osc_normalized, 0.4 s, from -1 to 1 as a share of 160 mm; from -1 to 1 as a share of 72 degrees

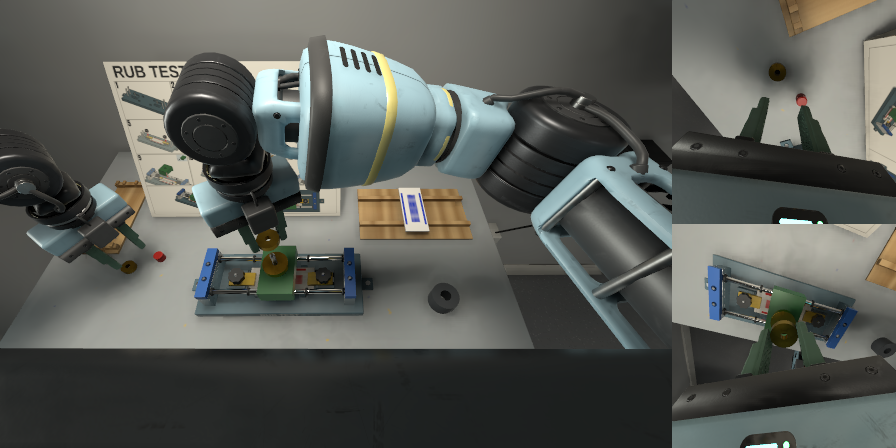R 385 103 160, 0 -1 -100, 49 -87 0, 33. L 408 379 70, 0 0 -100, 84 -54 0, 39. Base. Head 0 56. Camera 169 1 515, 56 0 -83, 0 -100 0

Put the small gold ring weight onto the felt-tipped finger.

[0.008, 0.029, -0.009, 0.000, 0.000, 0.000, 0.51, 0.014, 0.162, -0.112, -0.003, 0.000, 0.034, 0.30, 0.000, 0.000, 0.000, 0.000, 0.000]
